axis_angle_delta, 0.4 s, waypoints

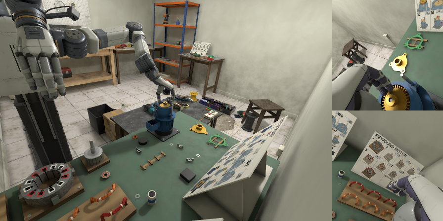R 440 115 387, 0 0 -100, 100 0 0, 96, tips 15 -12 123, 21 106 124, 4 106 125, -13 107 122, -28 104 102. L 338 557 195, 0 0 -100, -36 -93 0, 34, tips 15 -22 124, 23 -71 125, 6 -71 126, -10 -41 65, -22 -40 58. Base. Camera 920 115 537, -69 54 -48, 59 81 6

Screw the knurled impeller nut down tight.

right position: 0.0 0.0 0.0; ring: 0.0 0.0 0.0
left position: -0.3 2.7 -0.1; rotation: -0.18 0.88 0.44 0.1; gripper: 3.4; thumb: 0.0 0.0 0.0; index: 0.0 0.0 0.0; middle: 0.0 0.0 0.0; ring: 0.0 0.1 0.1; little: 0.1 0.1 0.1
base: 0.0 0.0 0.0
